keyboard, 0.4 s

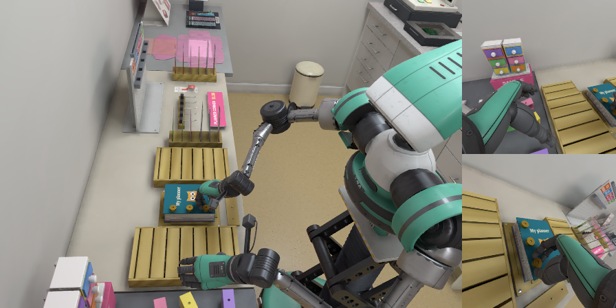R 0 966 825, -4 100 3, -78 -5 63, 15, tips 8 34 124, 26 63 125, 4 65 125, -10 43 56, -22 42 51. L 6 830 525, -10 83 55, 99 1 16, 96, tips 15 12 123, 21 -106 124, 4 -106 125, -13 -107 122, -28 -104 102. Base. Camera 1001, 6 65 75, 100 -9 0

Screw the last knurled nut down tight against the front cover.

R> r5 w2 q1 z19 thumb 4 -15 0 index -1 11 -1 middle 1 12 0 ring 0 -1 2 little -1 0 3
